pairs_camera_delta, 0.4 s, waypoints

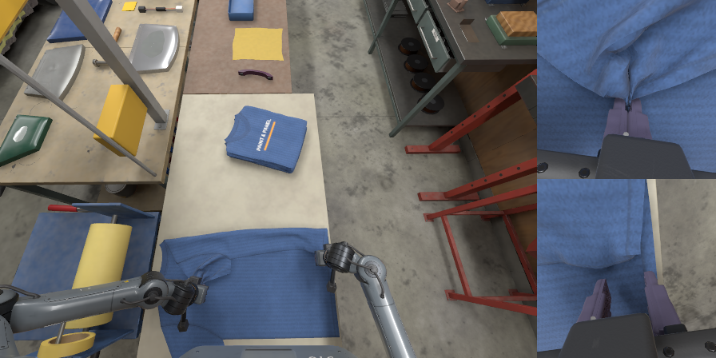R 211 305 804, 0 37 93, 100 -1 0, 40. L -255 410 784, 0 36 93, 98 19 -7, 5. Base. Head 0 69. Camera 901, 0 -36 -93

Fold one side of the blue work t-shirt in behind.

R: position x=+0 y=+0 z=+0 | L: position x=-4 y=-19 z=-33 rotation rx=+0.0 ry=-0.9 rz=-2.8 grip=-3 | base forward=+0 left=+0 turn_left=+0.0
